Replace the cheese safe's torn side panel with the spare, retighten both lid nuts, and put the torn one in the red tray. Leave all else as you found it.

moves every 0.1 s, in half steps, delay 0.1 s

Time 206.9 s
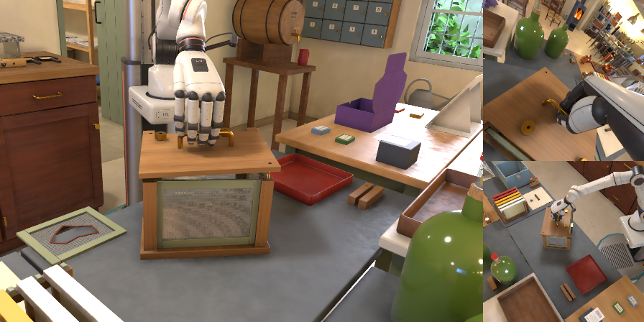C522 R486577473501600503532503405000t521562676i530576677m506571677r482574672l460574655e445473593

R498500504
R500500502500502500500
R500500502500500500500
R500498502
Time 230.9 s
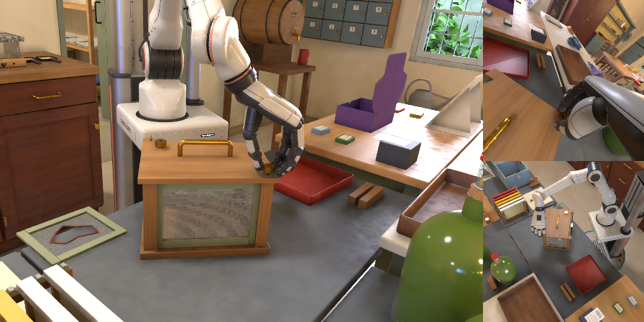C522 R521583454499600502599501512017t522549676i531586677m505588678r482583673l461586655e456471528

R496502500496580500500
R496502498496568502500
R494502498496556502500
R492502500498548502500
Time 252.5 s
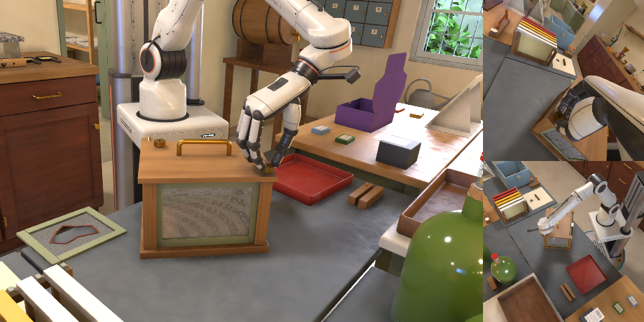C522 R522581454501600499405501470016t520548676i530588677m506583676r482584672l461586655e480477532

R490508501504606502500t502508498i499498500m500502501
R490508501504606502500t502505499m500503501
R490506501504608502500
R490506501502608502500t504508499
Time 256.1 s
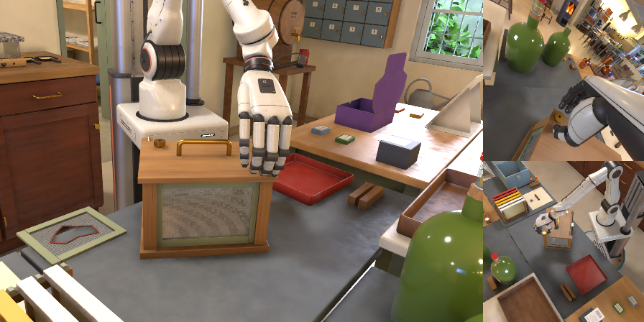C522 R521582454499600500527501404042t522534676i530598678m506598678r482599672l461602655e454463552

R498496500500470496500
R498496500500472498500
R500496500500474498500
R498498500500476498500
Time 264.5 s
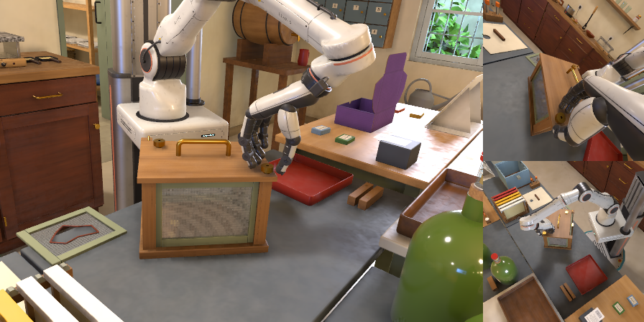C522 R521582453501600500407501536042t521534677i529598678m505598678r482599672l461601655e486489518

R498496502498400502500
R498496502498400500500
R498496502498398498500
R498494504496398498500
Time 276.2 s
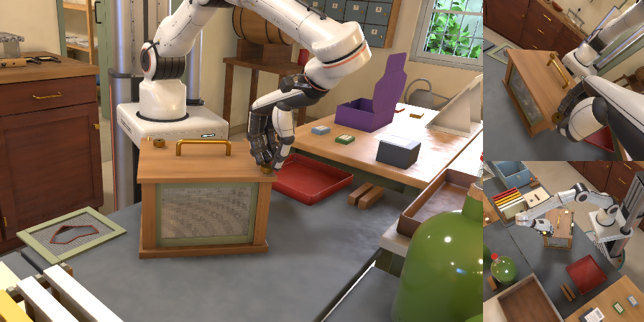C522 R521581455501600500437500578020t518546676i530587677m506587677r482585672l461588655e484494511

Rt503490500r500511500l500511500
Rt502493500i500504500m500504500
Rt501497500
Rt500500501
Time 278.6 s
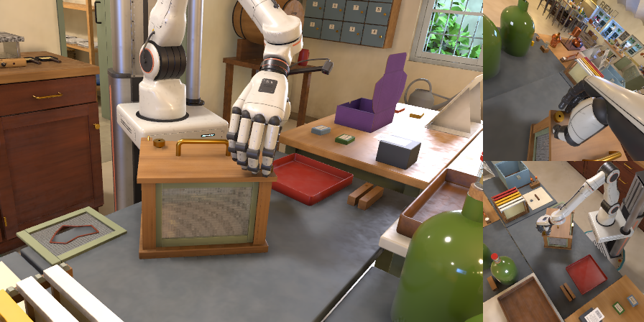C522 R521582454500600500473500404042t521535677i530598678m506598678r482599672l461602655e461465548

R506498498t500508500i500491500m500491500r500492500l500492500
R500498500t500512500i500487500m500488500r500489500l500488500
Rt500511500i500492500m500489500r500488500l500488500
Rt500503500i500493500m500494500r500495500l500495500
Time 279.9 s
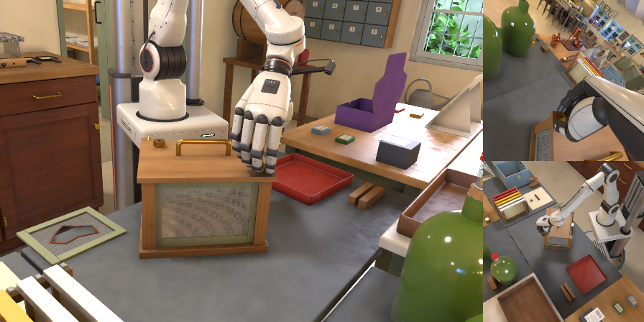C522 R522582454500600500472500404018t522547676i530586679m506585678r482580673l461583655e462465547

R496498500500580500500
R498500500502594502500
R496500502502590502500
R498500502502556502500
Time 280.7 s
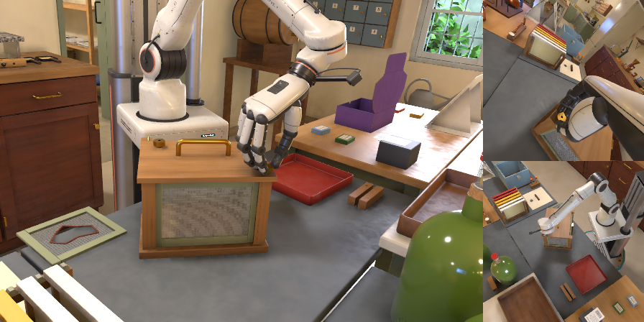C522 R522582453500600500415500447018t519547676i530586678m506586678r482580673l461583655e477474536

R496500504500524500500
R496500504500544500500
R496500502502554500500
R496500502502552500500
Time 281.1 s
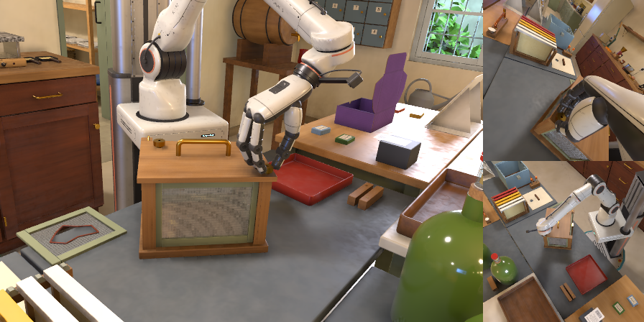C522 R522582453500600499406500467018t519547676i531586678m506586678r482580673l461583655e480477533

R496500504502532500500
hold
Rt508520494
hold
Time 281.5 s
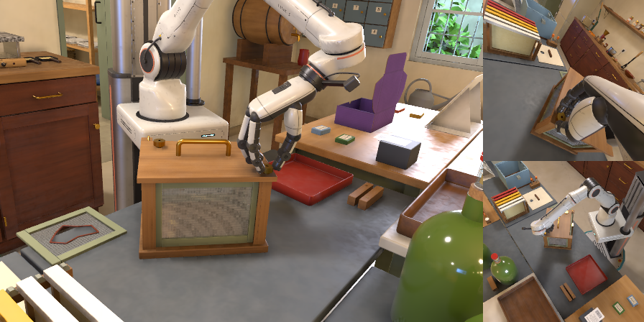C522 R522582453500600500401500485018t519547676i531585678m506586678r482580673l461583655e483481528

R498500504502504500500
R496500504502524500500
R496500504500546500500t509520494
R496500504500556500500
R496500504502552500500
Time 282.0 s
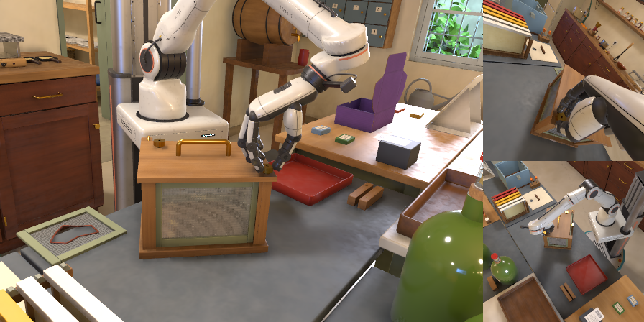C522 R521582453500600499400500502018t518547676i531585678m506586678r482580673l461583655e485484525

R496500504502534500500
Rt512520494i498487495
R498500504
hold
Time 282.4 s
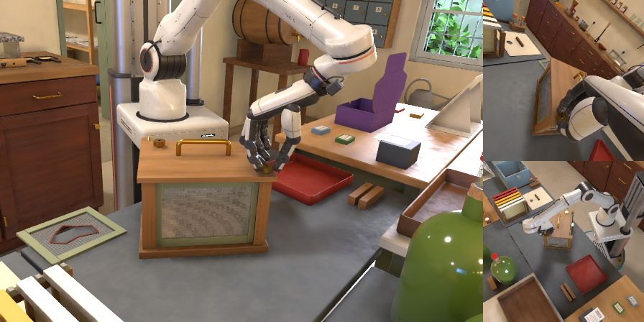C522 R521582453500600499404500527018t517547676i531585678m506586678r482580673l461583655e486488520

R498500504502508500500
R496500504502536500500
R496500504500564500500
R496498504500578500500t503518494m500492497
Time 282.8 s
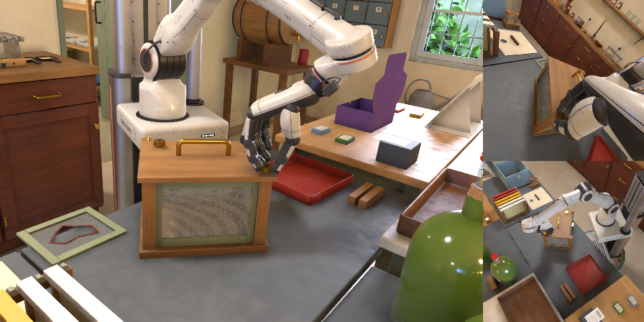C522 R521582453500600500407500537016t525548676i531583678m506587678r482580673l461583655e486490518

R498498504502576500500t499515495m501491497
R500498502502546498500t495509497i499493498m501489496
R502498502502516498500t494509497m501491497l500499500
R504498502500502498500r500499500
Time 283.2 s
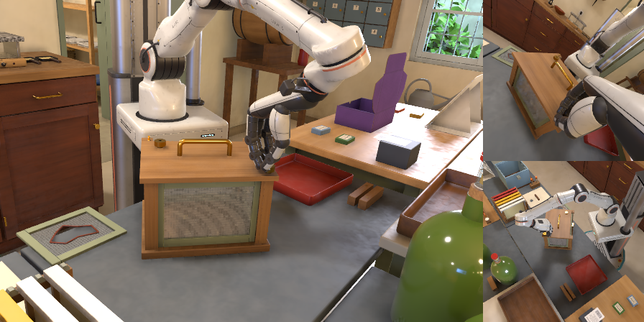C522 R520582453499600500436500577002t529559673i529577675m506588678r482580673l461583655e484496510

R504500502t495509497i500495498l500498500
Rm500490497
Rt495509497r500499500
R504496502
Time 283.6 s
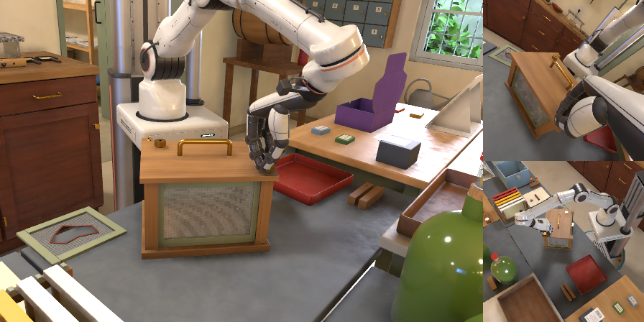C522 R520582453499600500437500578002t528559673i530576676m506588679r482579673l461581655e484496510

R504490502r500499500l500499500
R504484502t495508497r500499500
R504480502t495506498i500495499
R502480502t495504499i500496500r500499500
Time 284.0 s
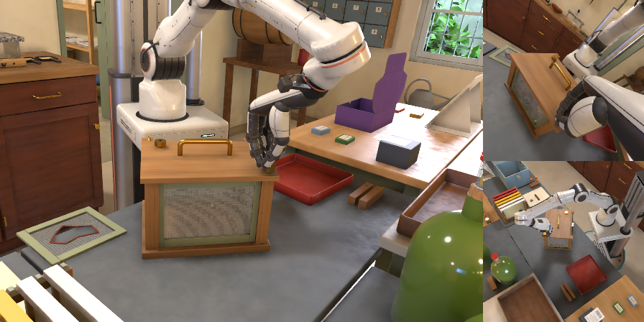C522 R520580453499600500437500578000t528560673i530577676m506585678r482578673l461580655e484496510

R500486500t497501500i500497500m500494498
R498492500t497490504i500506502m500503502r500506500l500506500
Ri500506501
hold
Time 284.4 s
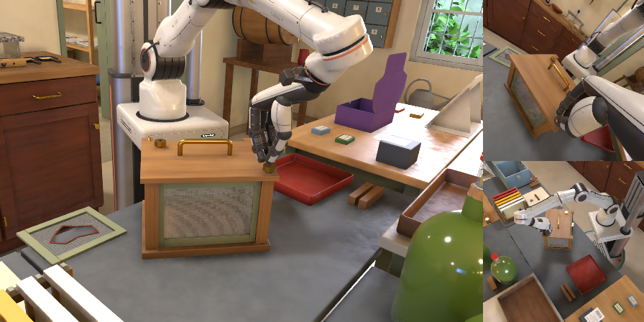C522 R521578453500600500437500578004t523555675i530579678m506581677r482580672l461584655e484495511

Rm500501500
hold
hold
R498488502t500495500i500504500m500504500r500504500l500504500
R498476502t500490500i500510500m500510500r500510500l500510500
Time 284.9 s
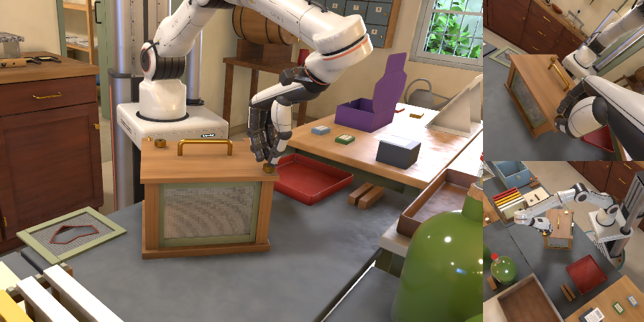C522 R520578453500600500437500578011t522550677i530583678m506583678r482584673l461586655e484495511

R498466500t500486500i500514500m500514500r500513500l501512500
R498462500r500510500l500510500
R498464500m500505500l500505500
R498474502
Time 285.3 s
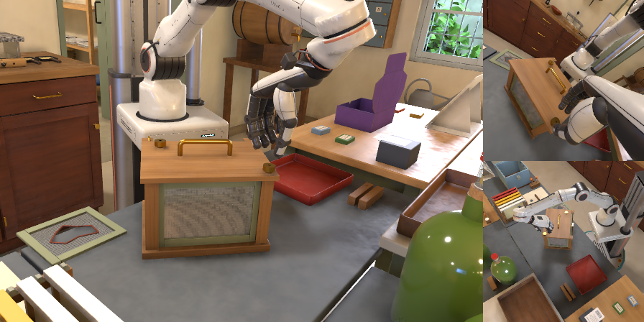C522 R520570453500600500437500577039t522537677i530597678m506597678r482597673l461600655e483494511

R498486502
hold
hold
hold
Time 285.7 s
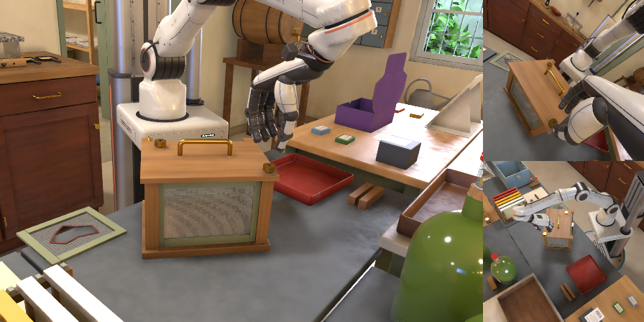C522 R520568453500600500437500578040t522536677i530597678m506597678r482598673l461600655e483493512

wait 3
R496498502
hold
hold
R498498502
hold
B497500500
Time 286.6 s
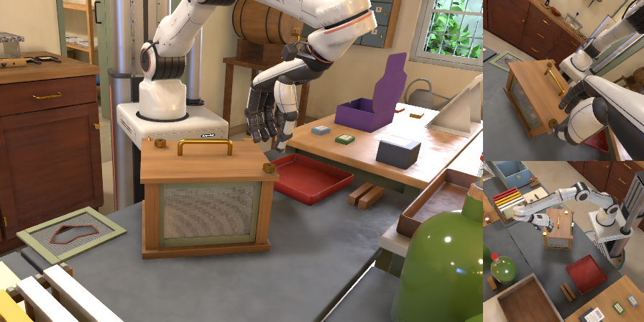C522 R520568453500600500437500578040t522536677i530597678m506597678r482598673l461600655e483493512

B488501500
B476503500
B463504500
B452505500
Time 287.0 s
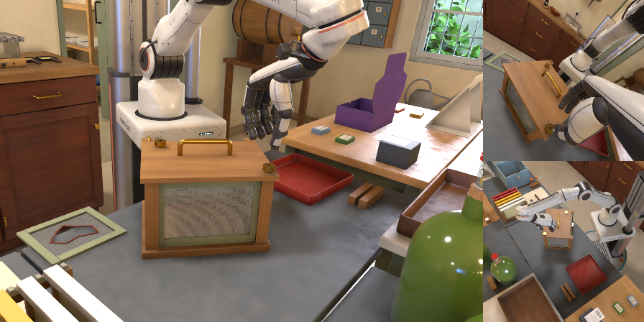C522 R518568459500600500437499578040t522536677i530597678m506597678r482598673l461600655e481493516

B444505500
B439506500
B437507500
B438507500
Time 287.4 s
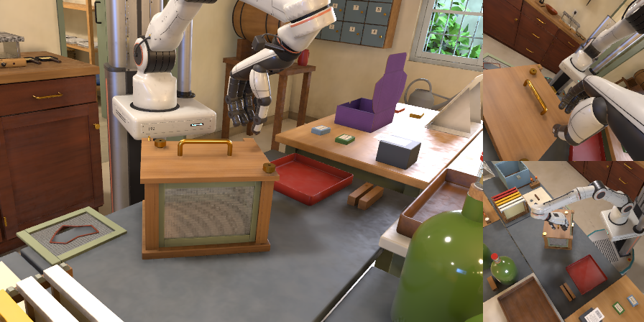C522 R507568483500600500437500578040t522536677i530597678m506597678r482598673l461600655e471493538

B442506500
B447505500
B457504500
B467503500
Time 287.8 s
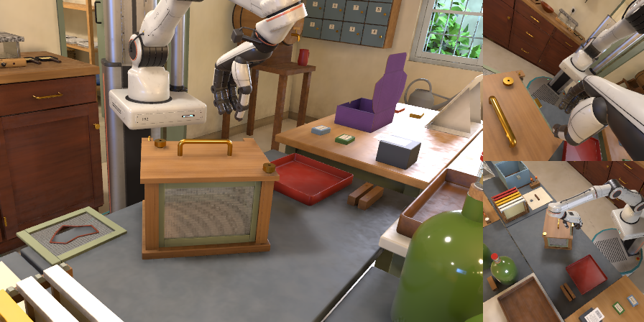C522 R497568505500600500437500578040t522536677i530597678m506597678r482598673l461600655e461493561

B478502500
hold
hold
hold
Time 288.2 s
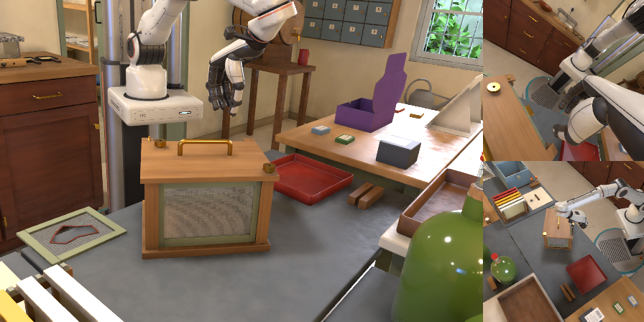C522 R494568512500600499437500578040t522536677i530597678m506597678r482598673l461600655e457493571

hold
hold
R492498500500494500500
R484498493500486500500
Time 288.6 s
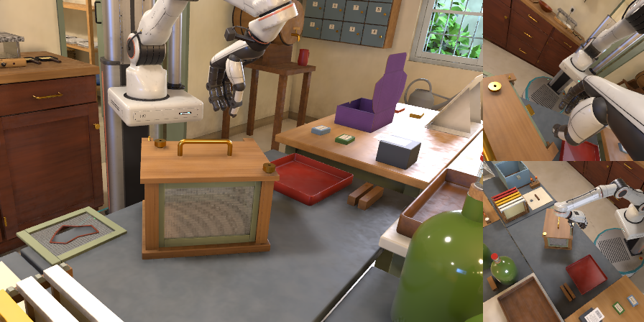C522 R494568512500600500437500577040t522536677i530597678m506597678r482598673l461600655e457493570

R471498482500470498500
R458498471500454498500
R442498458498436500500
R429498450498424500500
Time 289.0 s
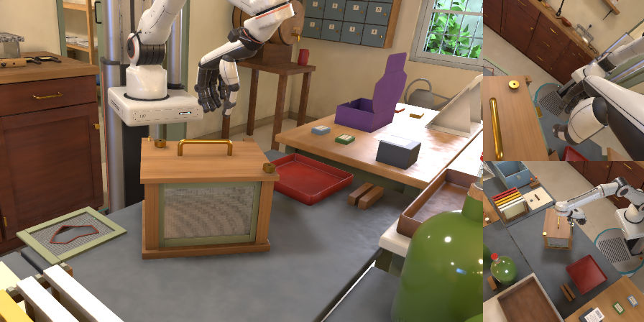C522 R487568507501600501418500557040t522536677i530597678m506597678r482598673l461600655e456491572

R423496447498418500500
R423496445498416500500
R425496447496418500500
R427496449496420500500
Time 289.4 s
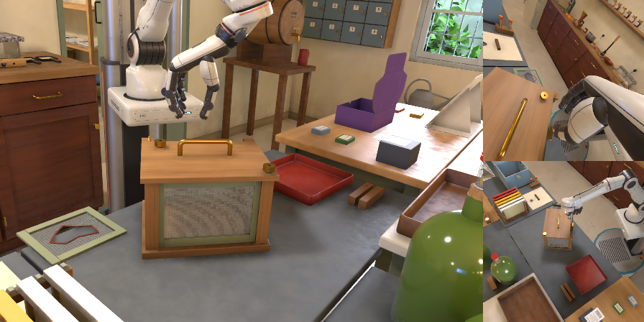C522 R472568494501600502400501497040t522536677i530597678m506597678r482598673l461600655e448481580

R433496454496426500500
R439498456496432500500
R448504465494440500500
R463512476494452500500
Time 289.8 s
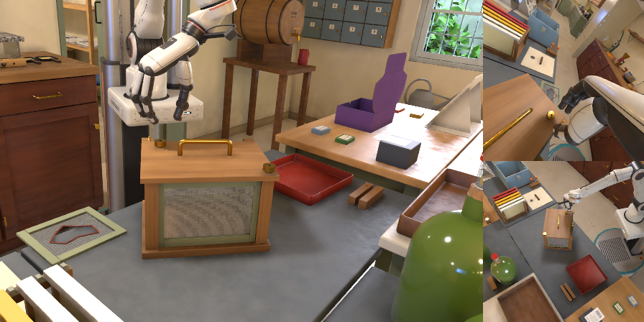C522 R458569484500600502416501445040t522536677i530597678m506597678r482598673l461600655e437471589

R477518487496466500500
R486522493496478500500
R494516498496488500500
R498510502
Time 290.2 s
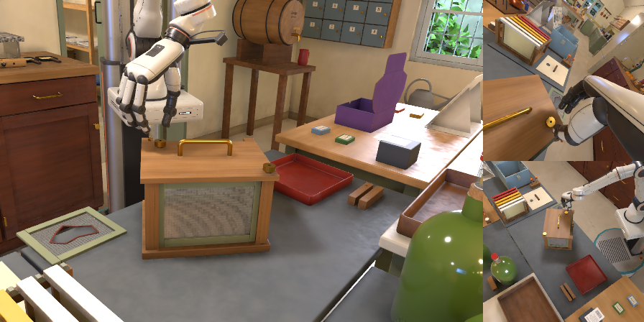C522 R454573481500600501432501427040t522536677i530597678m506597678r482598673l461600655e432469593

R498504502
hold
hold
hold
R504506502
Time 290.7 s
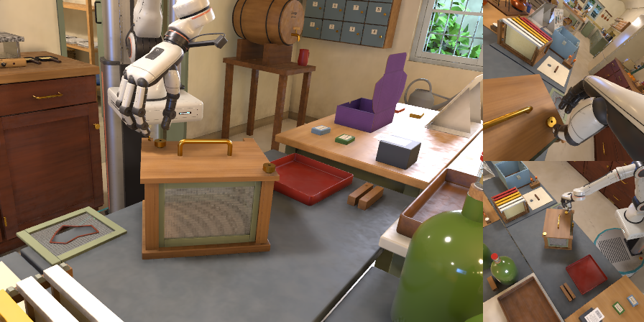C522 R454574481500600500433500426040t522536677i530597678m506597678r482598673l461600655e431468593

R510514501
R516522501
R518526501
R512528501
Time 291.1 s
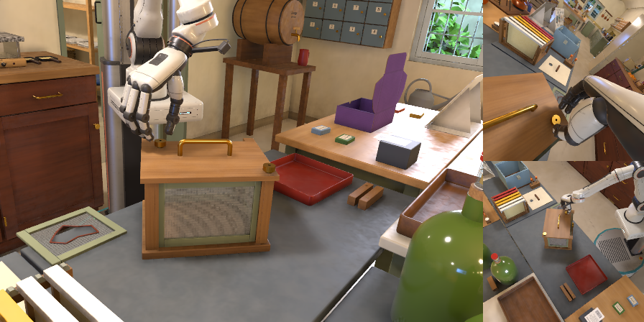C522 R457578481500600500433500426040t522536677i530597678m506597678r482598673l461600655e433469592

R504524500
R500514502
R500508502
hold
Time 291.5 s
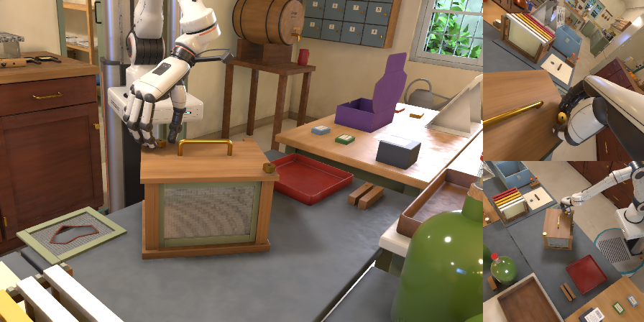C522 R458583481500600500433500426040t522536677i530597678m506597678r482598673l461600655e434471589

hold
hold
Rt500507500i500495500m500495500r500495500l500494500
Rt500513500i500489500m500489500r500489500l500489500
Ri500488500m500488500r500488500l500489500
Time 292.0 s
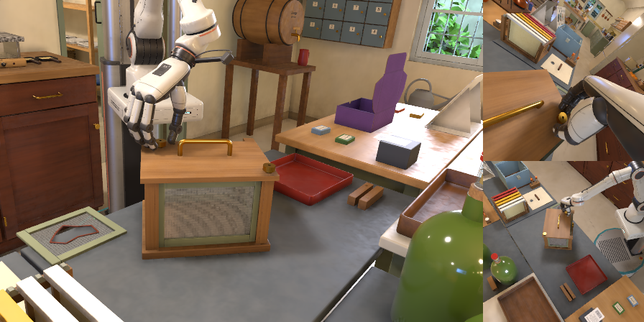C522 R458583481500600500433500426034t522539677i530595678m506594678r482595673l461597655e435471589

Rt500503499i500499500m500499500r500495500l500496500
Rt500508497i500499499m500500499r500498500l500498500
Rt501515495i499496498m500498498
Rt501516495i499492497m500495497
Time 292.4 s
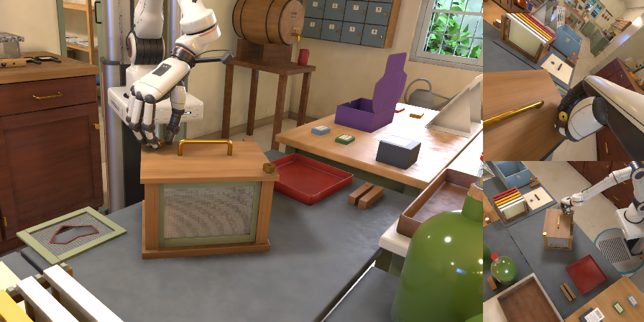C522 R458583481500600500433500426020t522548676i530589678m506590678r482586673l461589655e435471589

Rt500508498i500494498m500495498r500499500
Rm501494498l500499500
Rr500499500
hold
